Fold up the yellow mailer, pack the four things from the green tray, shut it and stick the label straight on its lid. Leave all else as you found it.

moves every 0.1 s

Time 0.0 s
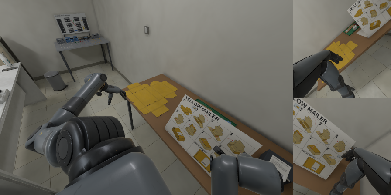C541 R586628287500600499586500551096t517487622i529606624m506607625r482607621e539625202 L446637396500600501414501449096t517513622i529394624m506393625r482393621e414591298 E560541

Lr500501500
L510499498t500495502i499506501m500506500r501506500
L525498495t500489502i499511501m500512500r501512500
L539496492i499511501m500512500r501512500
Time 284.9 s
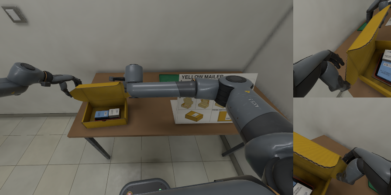C548 R468615370477597501490496599014t517530624i525564625m506558625r486562621e569566316 L395614364512599499460504408053t516489624i527419624m506419625r484419621e380532263 E493549

Rt500505500i500495500m500494500r500495500 Lt501499499
Rt500505500i500495500m500494499r500495500
R500500500t500505500i500495500r500495500 L501500499t502499499
Rt500505500i500495500r500495500 L506499497500499497500
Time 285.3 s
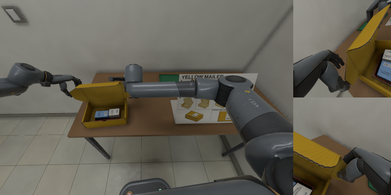C548 R468615370477597501490496599003t517535624i525558625m506552625r487556621e569566316 L396615363513599499460504408053t516488623i527419624m506419625r484419621e380532263 E493549

Rt500502500i500495500m500499500r500495500 L510497494500498495500t502499500
Rt500500499i500495500 L513496492499497494500
Rt500503499i500498500r500497500 L514496492499496493500
Rt501511497i500497498m500497498r500496500 L514497492501494490500
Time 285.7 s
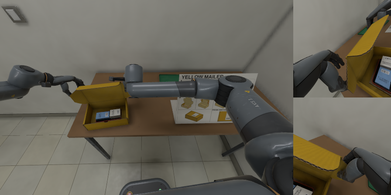C548 R468615370477597501490496599000t517536624i524554625m506552625r487551621e569566316 L402613360525597500467509406052t517487623i527419624m506419625r484419621e378533258 E493549

Rt502519494i499493496m500495497 L513498492502491488500t502499500
Rt503523491i499491495m500493496r500496498 L512498494502490487500
Rr500495498 L513498497502491487500
Rt503521492 L513498500501493487500t501500501
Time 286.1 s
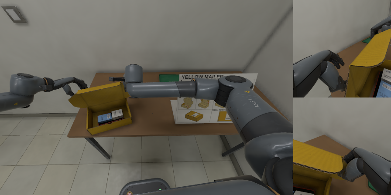C548 R468615370477597501490496599000t517539623i524553623m506552625r487551621e569566316 L407612359540591506480516403051t518487623i527419624m506419625r484419621e376535254 E493549

Rt503520492r500496498 L514498502500495488500
Rr500496498 L514499503500497489500t500500501
Ri499491497r500495498 L511499504500498491500
R500499500 L498501502500500497500
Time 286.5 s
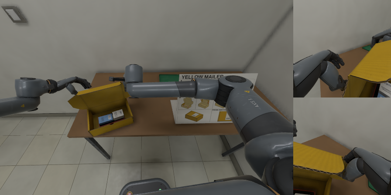C548 R468615370477597501489496599000t517538623i524553624m506552625r487551621e569566316 L413611361553584508486518403051t518487624i527419624m506419625r484419621e375538254 E493549

L484502499500503503500t500501500
L472504497501504507500
L466504496501505510500t499501499
L461506493501506512500
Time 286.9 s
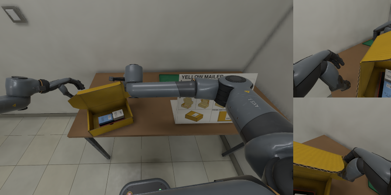C548 R468615370477597501490496599000t517538623i524553624m506552625r487550621e569566316 L400614359543590506478517404052t517487624i527419624m506419625r484419621e375538254 E493549

L460506491502508512500
L468506484502510512500
L479506477503512512500
L488505473503513511500
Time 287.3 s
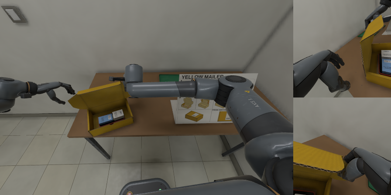C548 R468615370477597501490496599000t517538623i524553624m506552625r487550621e569566316 L387617351527596504460515409052t517488623i527419624m506419625r484419621e375537251 E493549

L493504471503513510500
L496504472503513509500
L496503475502512507500
L497502485501507504500
